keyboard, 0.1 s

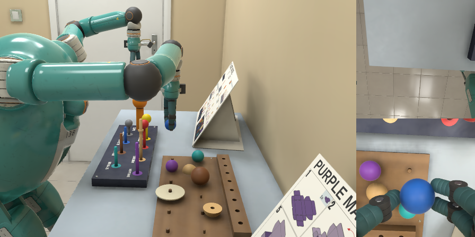R -14 378 1064, 1 100 0, -9 0 100, 30, tips 0 -23 145, 12 24 146, -12 23 146. L -186 292 1503, 0 100 0, -1 0 -100, 126, tips 0 75 145, 12 -74 147, -12 -74 147. Base. Camera 508, 1 32 95, 100 -3 0

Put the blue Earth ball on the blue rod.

R> a20 r9 w14 x14
